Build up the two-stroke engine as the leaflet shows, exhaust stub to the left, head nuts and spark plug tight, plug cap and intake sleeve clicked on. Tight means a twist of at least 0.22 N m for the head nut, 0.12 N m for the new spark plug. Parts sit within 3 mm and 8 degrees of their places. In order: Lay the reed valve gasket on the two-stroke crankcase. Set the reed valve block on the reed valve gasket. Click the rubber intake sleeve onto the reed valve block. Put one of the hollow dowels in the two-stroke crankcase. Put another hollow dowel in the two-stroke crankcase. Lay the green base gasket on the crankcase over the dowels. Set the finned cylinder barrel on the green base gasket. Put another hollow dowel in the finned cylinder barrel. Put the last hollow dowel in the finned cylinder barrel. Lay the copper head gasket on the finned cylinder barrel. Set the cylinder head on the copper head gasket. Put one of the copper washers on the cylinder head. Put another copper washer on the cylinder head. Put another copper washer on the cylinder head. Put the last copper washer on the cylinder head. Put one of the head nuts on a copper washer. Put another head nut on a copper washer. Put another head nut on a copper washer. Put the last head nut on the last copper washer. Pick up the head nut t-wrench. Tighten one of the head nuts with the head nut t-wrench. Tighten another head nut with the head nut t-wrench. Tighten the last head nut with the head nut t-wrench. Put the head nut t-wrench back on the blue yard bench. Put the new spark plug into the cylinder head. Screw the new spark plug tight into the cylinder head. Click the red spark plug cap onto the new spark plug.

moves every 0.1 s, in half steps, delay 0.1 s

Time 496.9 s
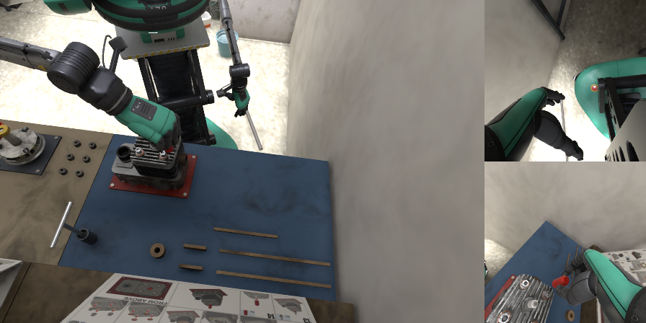C561 R459621331501600499599499484007t515530624i516560626m507545563r490543556l478542551e352569357 L497723443456576548439436546096t515512623i521394624m504394625r487393622l472396602e485633505

R460468529502492502500
R473492521
R487512510
R494522503
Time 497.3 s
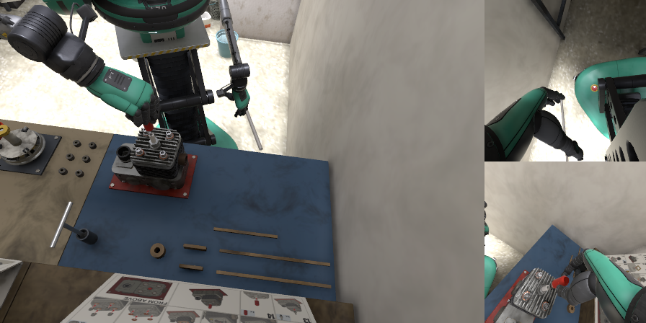C561 R452616337500600499599499488007t515530624i516560626m507545563r490543556l478542551e346570361 L497723443456576548439436546096t515512623i521394624m504394625r487393622l472396602e485633505

R498516502
R500506500
hold
hold
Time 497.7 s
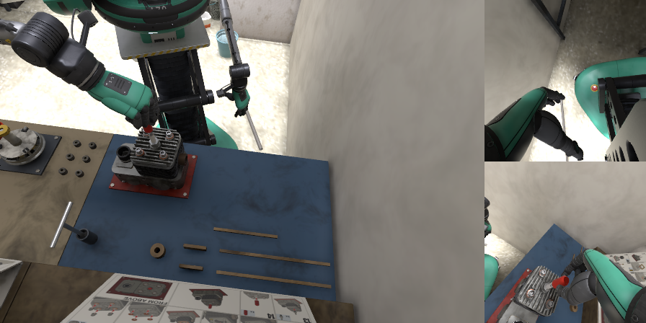C561 R451619337500600500599500488007t515530624i516560626m507545563r490543556l478542551e346571361 L497723443456576548439436546096t515512623i521394624m504394625r487393622l472396602e485633505

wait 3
R500502500
R502506500
R502510500502500502500
R502510500
R500510500
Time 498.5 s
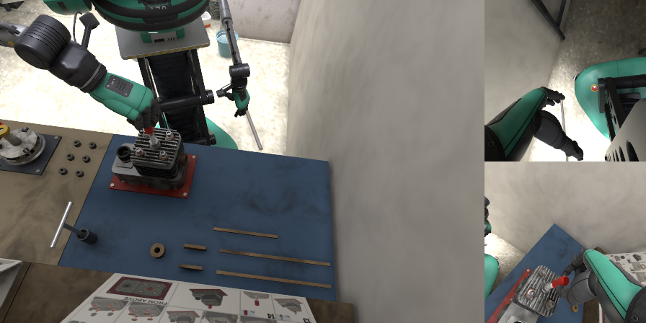C561 R451621337499600500599501488007t515530624i516560626m507545563r490543556l478542551e347571360 L497723443456576548439436546096t515512623i521394624m504394625r487393622l472396602e485633505

R500510500
R500512502e502496500
R500512502
R500510500
